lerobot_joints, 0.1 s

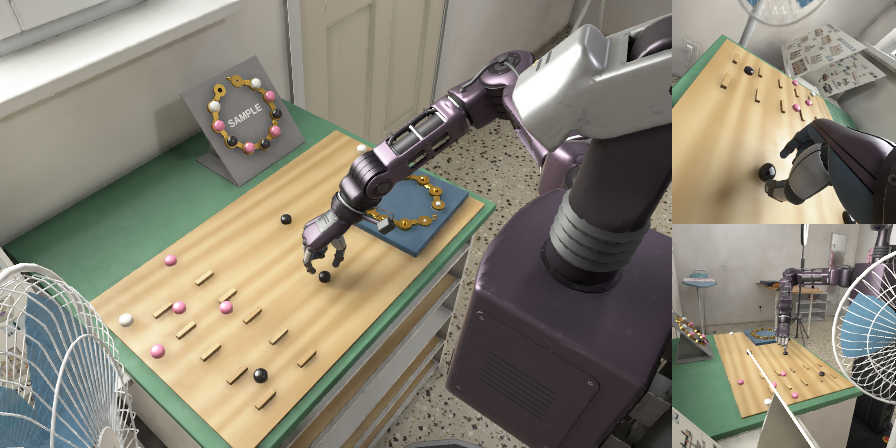R joints 88 50 -119 111 73 -26 8, 444 -99 40, -2 1 -100, 50 87 0, 19, tips 12 17 104, 13 61 105, 6 36 62, -8 34 56, -18 32 51. Torso joints 579. Base. Camera 18 370 793, 45 -54 -71, -77 -64 0
{"j1.pos": 88.4, "j2.pos": 50.3, "j3.pos": -119.0, "j4.pos": 111.3, "j5.pos": 73.2, "j6.pos": -25.7, "j7.pos": 7.8, "grip.pos": 24, "thumb_x.pos": 12.5, "thumb_y.pos": 16.9, "thumb_z.pos": 104.3, "index_x.pos": 12.6, "index_y.pos": 61.3, "index_z.pos": 105.4, "middle_x.pos": 5.6, "middle_y.pos": 36.3, "middle_z.pos": 61.8, "ring_x.pos": -8.0, "ring_y.pos": 33.9, "ring_z.pos": 56.0, "little_x.pos": -17.9, "little_y.pos": 32.4, "little_z.pos": 50.5, "t1.pos": 578.8, "forward.pos": 0.0, "left.pos": 0.0, "turn_left.pos": 0.0}

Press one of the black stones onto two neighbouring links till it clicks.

{"j1.pos": 87.7, "j2.pos": 50.1, "j3.pos": -118.7, "j4.pos": 111.4, "j5.pos": 70.4, "j6.pos": -26.2, "j7.pos": 9.8, "grip.pos": 24, "thumb_x.pos": 12.6, "thumb_y.pos": 16.7, "thumb_z.pos": 104.4, "index_x.pos": 12.5, "index_y.pos": 60.8, "index_z.pos": 105.4, "middle_x.pos": 5.6, "middle_y.pos": 36.6, "middle_z.pos": 61.5, "ring_x.pos": -8.1, "ring_y.pos": 34.0, "ring_z.pos": 55.9, "little_x.pos": -17.7, "little_y.pos": 32.2, "little_z.pos": 51.1, "t1.pos": 579.0, "forward.pos": 0.0, "left.pos": 0.0, "turn_left.pos": 0.0}
